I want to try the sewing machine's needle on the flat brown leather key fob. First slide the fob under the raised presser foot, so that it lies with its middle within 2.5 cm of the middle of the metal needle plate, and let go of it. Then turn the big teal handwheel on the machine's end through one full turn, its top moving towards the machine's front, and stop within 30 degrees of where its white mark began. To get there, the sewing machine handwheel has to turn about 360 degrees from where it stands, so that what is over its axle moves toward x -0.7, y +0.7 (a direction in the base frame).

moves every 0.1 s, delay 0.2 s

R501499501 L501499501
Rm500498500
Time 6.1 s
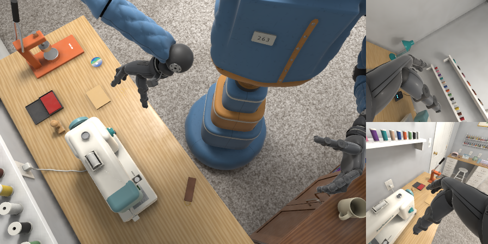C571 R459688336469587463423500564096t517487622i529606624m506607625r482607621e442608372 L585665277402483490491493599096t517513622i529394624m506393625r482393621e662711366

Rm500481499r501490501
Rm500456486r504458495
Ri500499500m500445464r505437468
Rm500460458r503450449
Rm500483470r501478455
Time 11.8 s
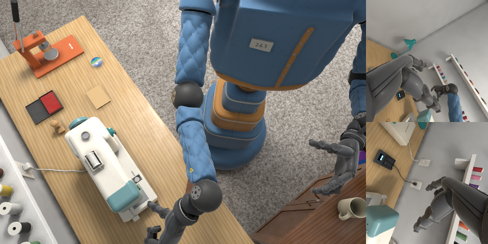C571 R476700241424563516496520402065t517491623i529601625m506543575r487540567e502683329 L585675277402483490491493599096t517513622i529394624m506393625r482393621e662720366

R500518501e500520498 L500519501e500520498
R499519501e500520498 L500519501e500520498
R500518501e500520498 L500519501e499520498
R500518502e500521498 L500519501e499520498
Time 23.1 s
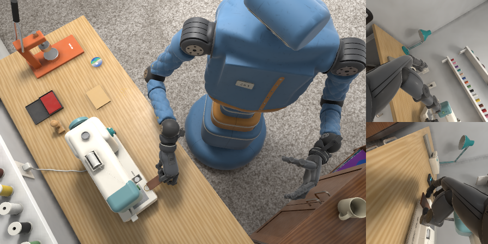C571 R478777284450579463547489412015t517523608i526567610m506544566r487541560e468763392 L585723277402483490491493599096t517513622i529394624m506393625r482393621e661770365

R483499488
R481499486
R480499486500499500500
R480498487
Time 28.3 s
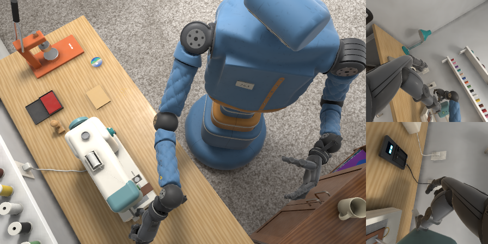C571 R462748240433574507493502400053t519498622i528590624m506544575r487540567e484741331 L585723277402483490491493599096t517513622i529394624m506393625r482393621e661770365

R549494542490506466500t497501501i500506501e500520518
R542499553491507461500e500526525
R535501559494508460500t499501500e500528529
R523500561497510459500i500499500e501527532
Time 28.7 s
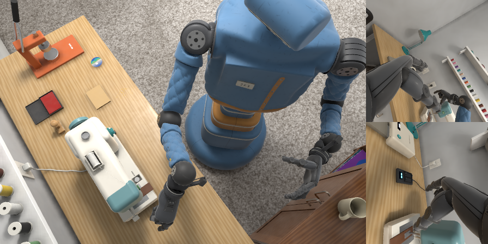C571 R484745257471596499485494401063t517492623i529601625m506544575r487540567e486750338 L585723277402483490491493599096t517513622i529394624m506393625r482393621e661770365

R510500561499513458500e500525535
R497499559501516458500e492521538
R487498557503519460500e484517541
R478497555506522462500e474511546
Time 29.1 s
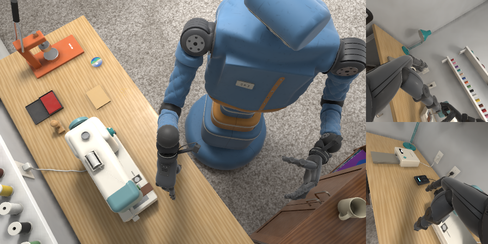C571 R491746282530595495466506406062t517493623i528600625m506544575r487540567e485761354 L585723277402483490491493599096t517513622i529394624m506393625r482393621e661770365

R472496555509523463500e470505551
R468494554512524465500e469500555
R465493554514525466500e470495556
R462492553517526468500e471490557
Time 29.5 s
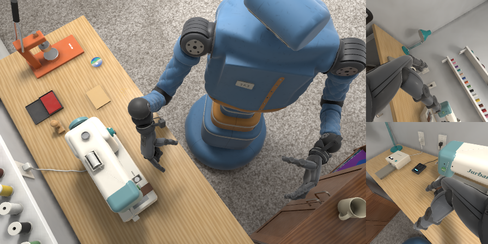C571 R481744305573567485448540425062t517493623i528600625m506544575r487540567e473764376 L585723277402483490491493599096t517513622i529394624m506393625r482393621e661770365

R460492552519527470500e473484556
R456490551519528471500e478481555
R452489551518529471500e482478554
R449489549516529471500e485473557
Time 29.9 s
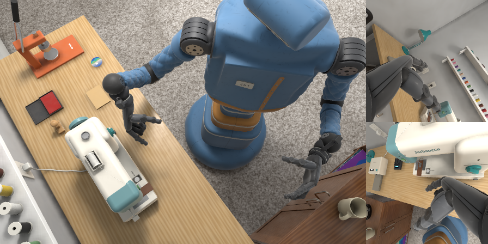C571 R464740327587536465452579462062t517493623i528600625m506544575r487540567e463758400 L585723277402483490491493599096t517513622i529394624m506393625r482393621e661770365

R447489546514530471500e488467558
R445491540513530471500e489462553
R444494533513529470500e488457545
R443498522514527469500e481449532
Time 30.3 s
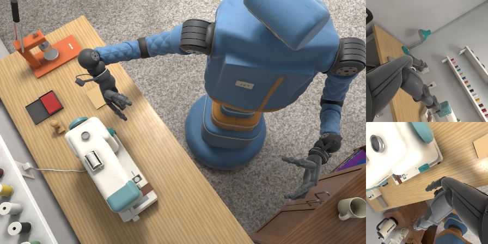C571 R440735345574511434483599497062t517493623i528600625m506544575r487540567e457745425 L585723277402483490491493599096t517513622i529394624m506393625r482393621e661770365

R442501510517525470500e474448513
R443506496521524472500e468456489
R446510486524522476500
R457510483522518482500
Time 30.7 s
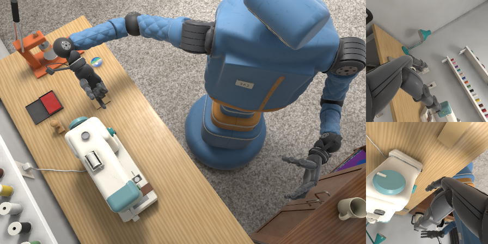C571 R414736349546504411532593520062t517493623i528600625m506544575r487540567e447724431 L584723277402483490491493599096t517513622i529394624m506393625r482393621e661770365

R470509485518514489500
R485505492510508495500
hold
hold
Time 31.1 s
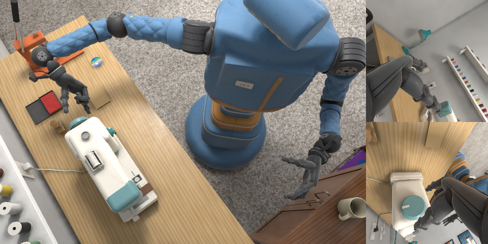C571 R399741343529520407554577534062t517493623i528600625m506544575r487540567e437714419 L584723277402483490491493599096t517513622i529394624m506393625r482393621e661770365

R501498501
hold
R502499500
R504500494
R506502487
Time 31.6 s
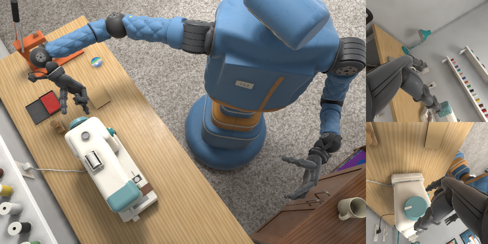C571 R398741343529520406554577534062t517493623i528600625m506544575r487540567e438714419 L585723277402483490491493599096t517513622i529394624m506393625r482393621e661770365

R508503482501500500500
R509503481
R508502483
R506502487
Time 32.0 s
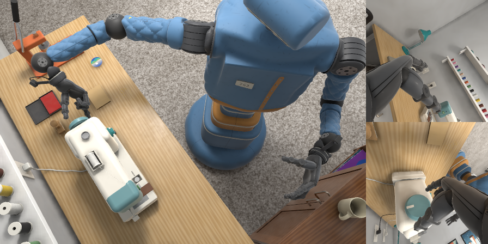C571 R401743336529521407554577534062t517493623i528600625m506544575r487540567e437714417 L584723277402483490491493599096t517513622i529394624m506393625r482393621e661770365

R503500494
hold
R501498501
hold
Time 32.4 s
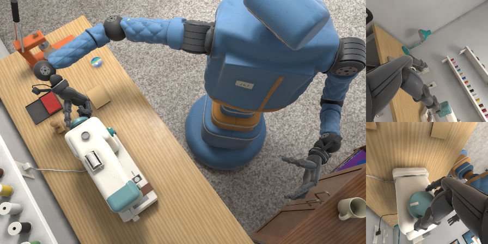C571 R402744331529521407554577534062t517493623i528600625m506544575r487540567e436713416 L584723277402483490491493599096t517513622i529394624m506393625r482393621e661770365

hold
hold
R502497501
hold
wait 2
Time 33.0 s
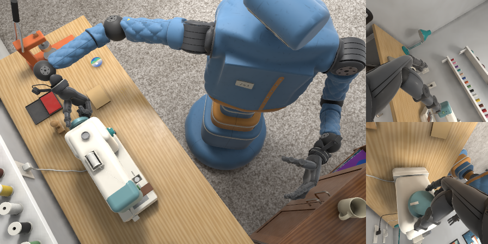C571 R403744331529521407554577534062t517493623i528600625m506544575r487540567e436713416 L584723277402483490491493599096t517513622i529394624m506393625r482393621e661770365

Rt500507501i500496500
hold
Ri500496500
Rt500503500i500496500
Rt500498500i500496500
Ri500496500
Ri500496499
Rt500503500i500497500
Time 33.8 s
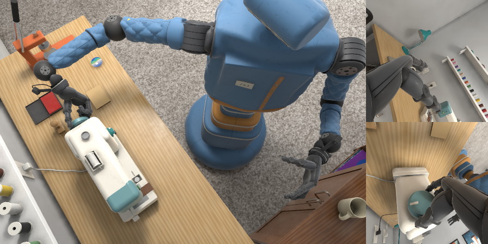C571 R403744331529521407554577534054t517496624i528591625m506544575r487540567e436713416 L584723277402483490491493599096t517513622i529394624m506393625r482393621e661770365

Rt500514502i499488501m500500498r500500498
Rt500524501i498478500m500500497r500500497
Rt501527500i498474498m500500497r500500497
Ri498474498m500500497r500500497
R502499501496499505500t503525500m500500497r500500497
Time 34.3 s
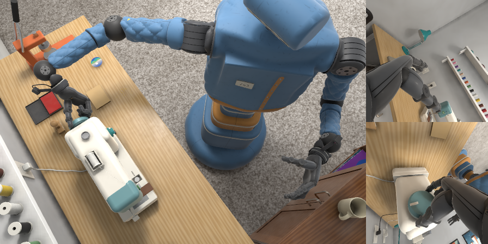C571 R403744331529521407554577534049t515501624i527590625m506544572r487540564e436713416 L584723277402483490491493599096t517513622i529394624m506393625r482393621e661770365

R502500501489497512500i498474498m500500497r500500497
R502502502482495521500t504525500m500500497r500500497
R501503501476493530500e519528521
R501503501473492535500m500500497r500501497
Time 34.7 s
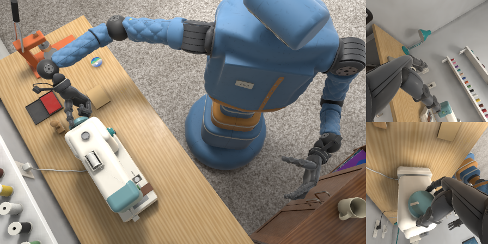C571 R403744332530512405539589523049t515501624i527590625m506544568r487540561e440719420 L584723277402483490491493599096t517513622i529394624m506393625r482393621e661770365

R500502501473491537500
R499501500474491538500
R498500499475492539500m500501498r500501499
R498499499476493540500
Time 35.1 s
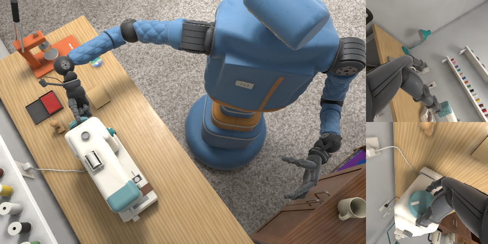C571 R402746332541494409485598486049t516501625i527590625m506544565r487541558e450734426 L584723277402483490491493599096t517513622i529394624m506393625r482393621e661770365

R498498499477493541500
R499497499479494542500e517528485
R499496500479496542500
R499495500479497542500t506523500r500501499
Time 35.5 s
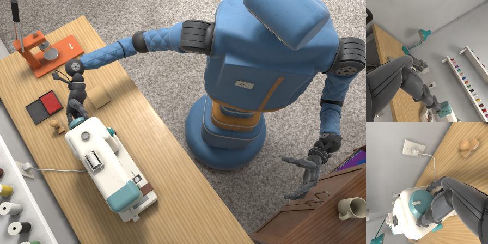C571 R401747331554493416437562454049t515502624i528591625m506545564r487542557e459748422 L584723277402483490491493599096t517513622i529394624m506393625r482393621e661770365

R500494500480498543500
R500494501481499543500
R501493501480501543500
R502493501479502543500
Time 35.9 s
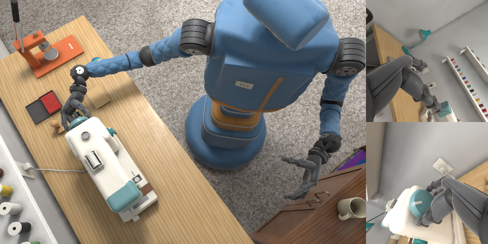C571 R400747331557505418418498443049t515503624i528591625m506545564r486543556e464758410 L584723277402483490491493599096t517513622i529394624m506393625r482393621e661770365

R503493502479503543500
R504493502481504538500
R504494503484504530500
R504495503489502520500t507523500i497472498
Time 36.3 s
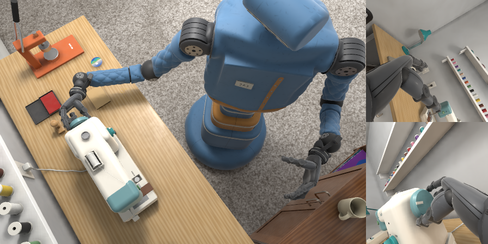C571 R399746330546512412436436458049t515502624i528591625m506545564r486543556e466761395 L584723277402483490491493599096t517513622i529394624m506393625r482393621e661770365

hold
hold
hold
R504496502500499501500t507523500i497473498
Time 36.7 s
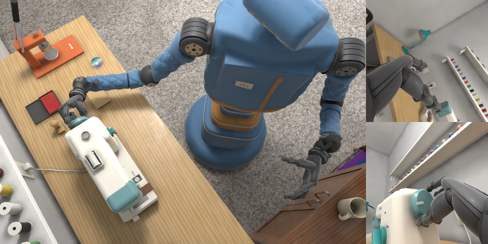C571 R399746330542510410447422466049t515502624i528591625m506545564r486543556e465761392 L584723277402483490491493599096t517513622i529394624m506393625r482393621e661770365

R504496503t503511501i498487500
R503496503500498502500t499500500i500501500
R503496504t500499500
R502496504500499501500t501499500i500501500
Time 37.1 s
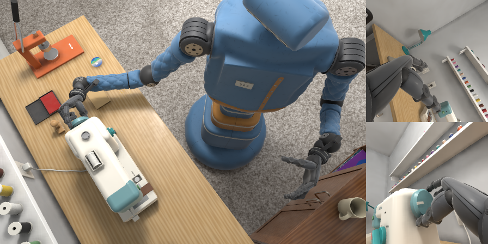C571 R399746330542511410448421467051t514501624i528592625m506545564r486543556e464760391 L584723277402483490491493599096t517513622i529394624m506393625r482393621e661770365

R501498503501500499500t501499500i500502500
R500498502502499497500t501498500i501503500
R500499501506498490500t501494500i500506500m500499505r500498504
R501499501511497481500t502494500m500500506r500497506
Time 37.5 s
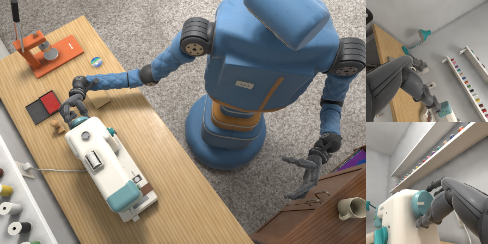C571 R400745331543511410447422465055t515498624i528594625m506545564r486543556e464760392 L584723277402483490491493599096t517513622i529394624m506393625r482393621e661770365

R501500501516496470500i500503500m500500506r500498508
R501500500519495462500t501499500i500501500m500500506
R501500501520496459500i500501500m500499505r500500504e498492535
R502501501520497458500
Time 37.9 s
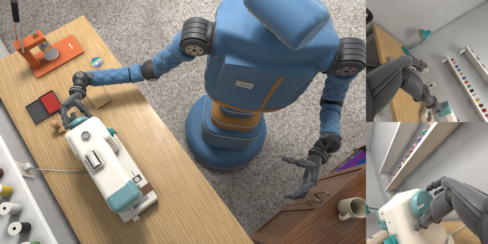C571 R400746331553511416425460448063t517493623i528599625m506544571r487540564e465760401 L584723277402483490491493599096t517513622i529394624m506393625r482393621e661770365

R503500502519499458500
R503500502519501457500r500500501
R503499502520502457500
R504499502520503458500
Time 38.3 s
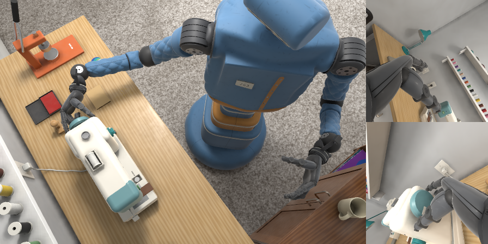C571 R401746332558499419422527444062t517493624i528600625m506543574r487540566e462754416 L584723277402483490491493599096t517513622i529394624m506393625r482393621e661770365

R505498502520505459500
R505497502521506459500e481467518
R504496502522507459500
R504495502523508460500
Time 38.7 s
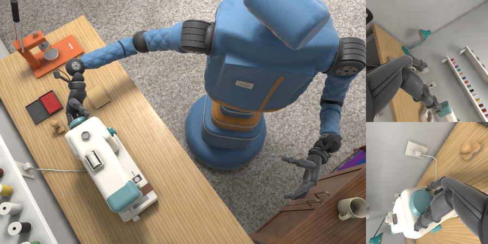C571 R402746332549491413455582466062t517493624i528600625m506543574r487540567e455741426 L584723277402483490491493599096t517513622i529394624m506393625r482393621e661770365

R503494502524508461500
R503493502525508462500
R503493501527509463500
R502493500527509465500
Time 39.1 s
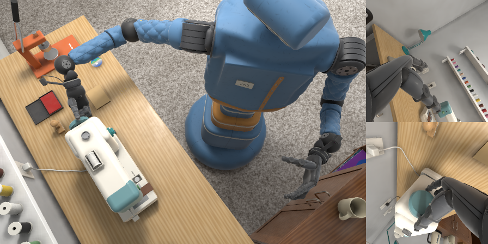C571 R402745332535499406509600503062t517493624i528600625m506543574r487540567e445727426 L584723277402483490491493599096t517513622i529394624m506393625r482393621e661770365

R502494499523507471500
R502495498518505479500
R501496499510502489500
R501497500503500496500
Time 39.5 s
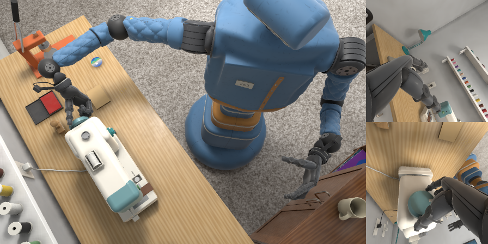C571 R403744332528519406551580532062t517493624i528600625m506543574r487540567e437714417 L584723277402483490491493599096t517513622i529394624m506393625r482393621e661770365

hold
hold
Rt500503500i500498500
Rt500505500i499496500
Ri500496500
